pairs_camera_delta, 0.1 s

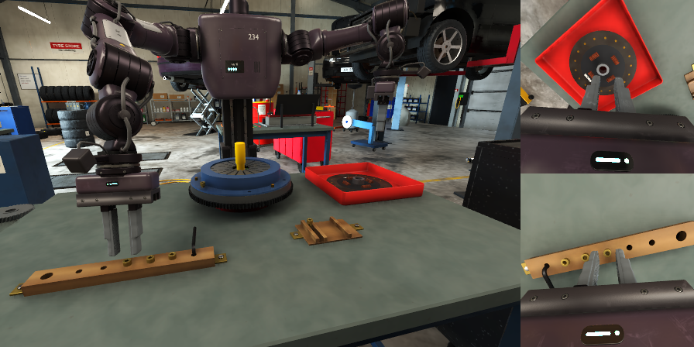R -223 120 414, 4 100 7, -100 4 -8, 24. L 350 -137 731, 1 96 29, -45 27 -85, 20. Base. Camera 1135, -1 -96 -29

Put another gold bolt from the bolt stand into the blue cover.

R: position x=+0 y=+11 z=+4 | L: position x=+0 y=+0 z=+0 | base forward=+0 left=+0 turn_left=+0.0
